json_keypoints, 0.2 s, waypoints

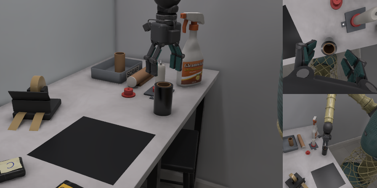R 576 27 155, 0 -1 -100, -6 -100 1, 85. Base. Camera -91 628 440, 73 -56 -39, -60 -80 2
{"arm": {"points": [576.3, 27.6, 274.9, 579.6, 79.1, 154.5, 573.2, -25.8, 155.3]}, "base": [0.0, 0.0, 0.000]}

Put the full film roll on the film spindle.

{"arm": {"points": [571.7, 28.7, 257.7, 574.1, 80.4, 137.4, 567.8, -24.5, 138.0]}}
